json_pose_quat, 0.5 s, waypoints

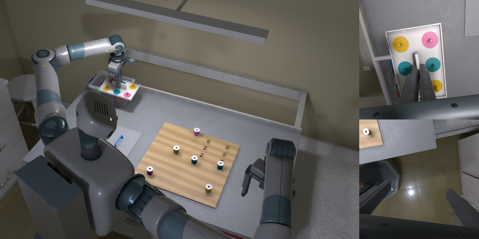R 334 -502 363, 0 0 -100, 0 -100 0, 128. L 625 500 150, 4 6 -100, -94 -35 -6, 5. Base. Camera -430 -724 1431, 57 44 -69, 64 -77 4
{"right": {"position": [0.334, -0.502, 0.363], "rotation": [0.001, -1.000, 0.000, 0.001], "gripper": 0.128}, "left": {"position": [0.625, 0.500, 0.150], "rotation": [0.039, -0.821, 0.570, 0.000], "gripper": 0.005}, "base": [0.000, 0.000, 0.000]}

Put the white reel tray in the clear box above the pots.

{"left": {"position": [0.649, 0.591, 0.150], "rotation": [0.046, -0.819, 0.572, -0.001], "gripper": 0.000}}
